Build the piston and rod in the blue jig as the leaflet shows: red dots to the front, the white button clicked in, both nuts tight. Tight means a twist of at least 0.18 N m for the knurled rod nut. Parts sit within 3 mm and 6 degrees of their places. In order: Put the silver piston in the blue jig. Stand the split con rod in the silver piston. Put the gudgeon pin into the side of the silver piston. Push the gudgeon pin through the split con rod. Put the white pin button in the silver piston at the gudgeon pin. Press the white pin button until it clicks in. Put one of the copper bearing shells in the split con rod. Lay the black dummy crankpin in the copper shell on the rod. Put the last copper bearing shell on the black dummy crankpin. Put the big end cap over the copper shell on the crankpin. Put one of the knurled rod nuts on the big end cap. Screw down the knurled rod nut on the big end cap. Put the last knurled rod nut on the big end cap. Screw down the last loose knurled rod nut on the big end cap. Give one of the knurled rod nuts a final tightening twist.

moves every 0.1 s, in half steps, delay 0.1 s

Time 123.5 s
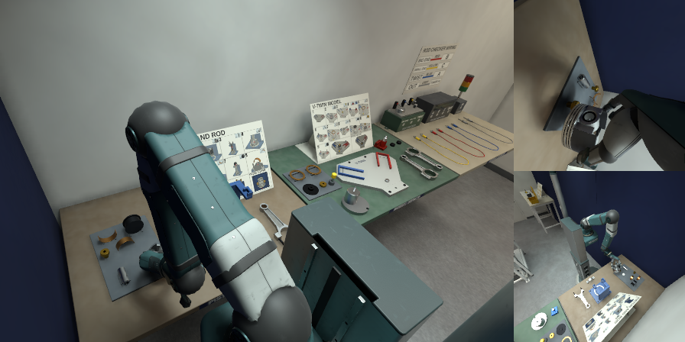C538 R444687380498563578400499498050t516502624i515590626m506544563e463563353

R416476427500470498500
R422476425500472500500
R431478430498476502500
R448484444498482502500
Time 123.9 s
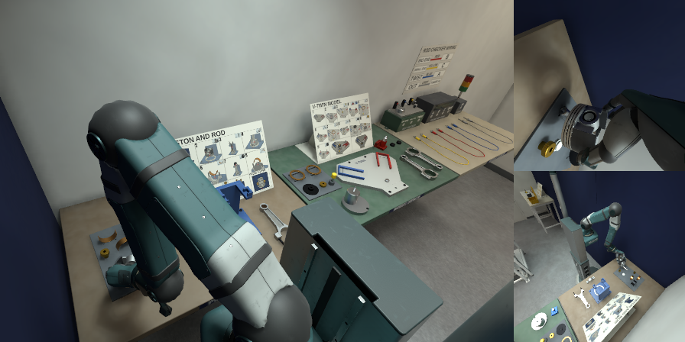C538 R427682365483563576402500478050t516502624i515590626m506544563e457558339

R471490468500490502500
R489496487500496500500
hold
hold
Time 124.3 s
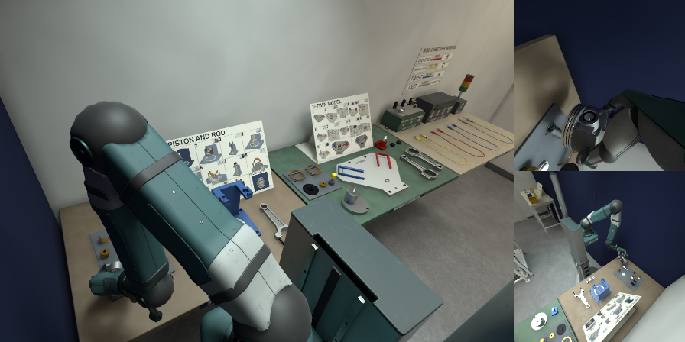C538 R424681361479564574404500473050t516502624i515590626m506544563e456556336

hold
hold
B498500500
R500498500 B492500500
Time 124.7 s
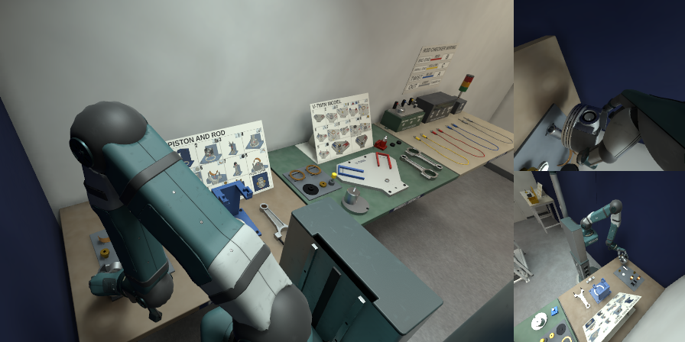C538 R424681361479564574404500473050t516502624i515590626m506544563e456557336

B485500500
B478500500
B471500500
B464500500
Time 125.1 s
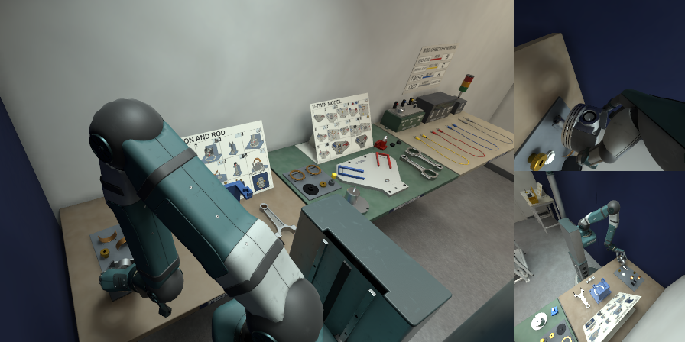C538 R431681366479564574404500473050t516502624i515590626m506544563e463556341

B457500501
B451500501
B446500500
B442500500
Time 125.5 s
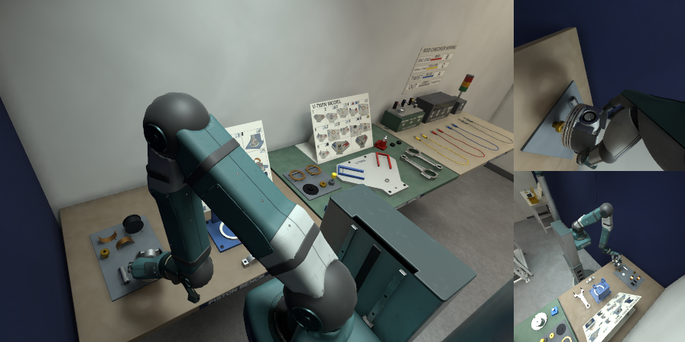C538 R448681376479564574404500473050t516502624i515590626m506544563e481556351

B438500501
B433500501
B430500500
B428500500
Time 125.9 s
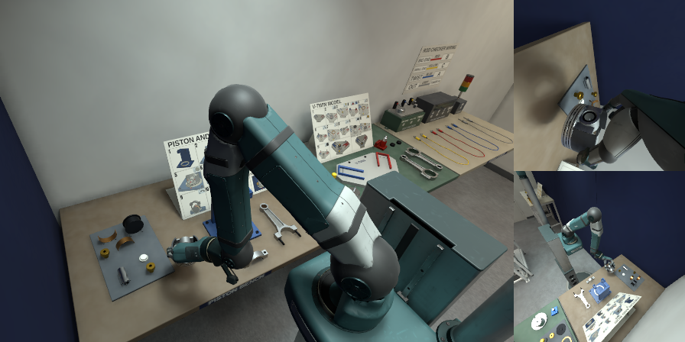C538 R472681391479564574404499473050t516502624i515590626m506544563e504556365

B427500501
B426500501
B425500501
B426500501
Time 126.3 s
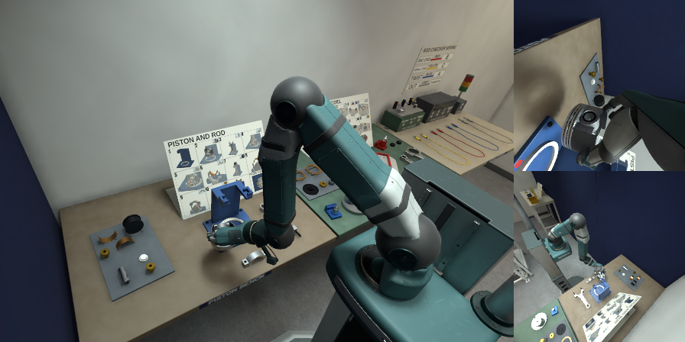C538 R498681407479564574404500473050t516502624i515590626m506544563e531556382

B428500501
B429500500
B432500500
B436500500
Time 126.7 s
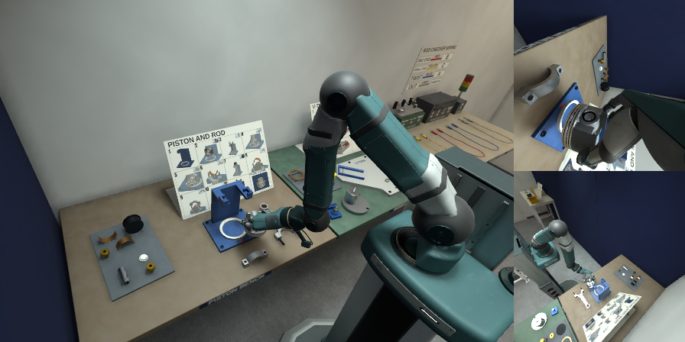C538 R524681423479564574404499473050t516502624i515590626m506544563e556556397

B440500501
B445500501
B450500501
B455500500
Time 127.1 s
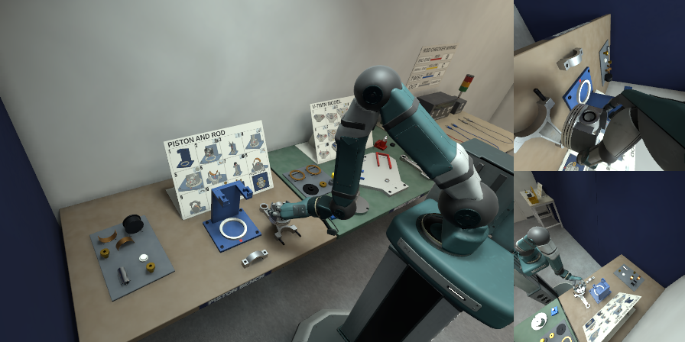C538 R544681435478564574404499473050t516502624i515590626m506544563e577556410

B461500500
B468500500
B475500500
B482500500
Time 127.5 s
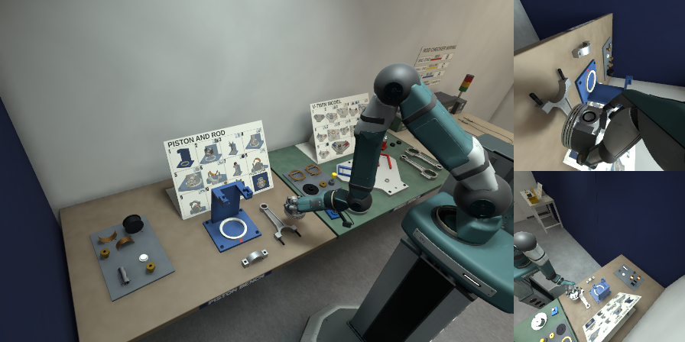C538 R556681443478564574404499472050t516502624i515590626m506544563e589556417

B490500500
hold
hold
hold
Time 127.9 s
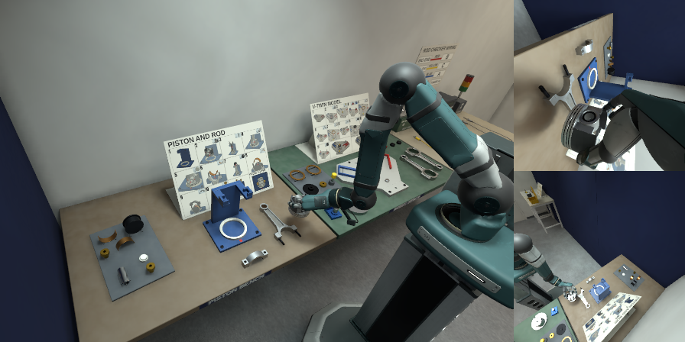C538 R558681444478564574404500472050t516502624i515590626m506544563e591556419

hold
R476502494500496500500
R449508486500490500500
R425514482500488500500t499528498i502473498m500501500
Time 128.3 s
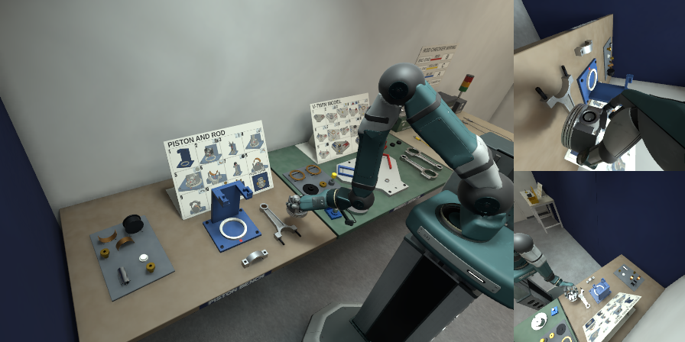C538 R553682443476564573405500469050t516502624i515590626m506544563e589557417

R413516479500486500500
R408516477500486500500
R406516474502486500500
R404516472502486500500
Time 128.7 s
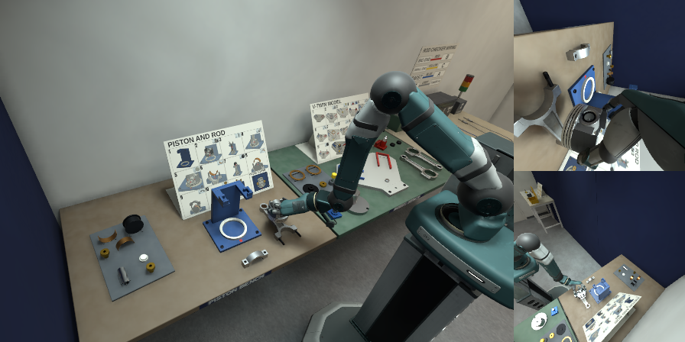C538 R534686439469563571408500460051t515502624i516590626m506545563e584562412

R404516472500486500500
R404516472500488502500
R408516475500490502500
R418514475500490500500t501528498
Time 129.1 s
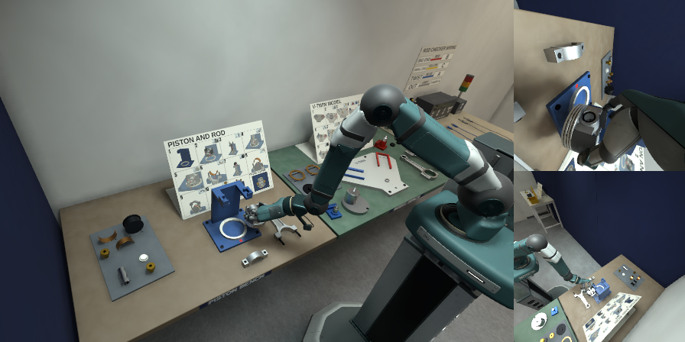C538 R514690434463563569412500452051t515502624i516590626m506545563e578568407

R430512478500492500500
R443508481500494500500
R457506487500496502500
R477502490
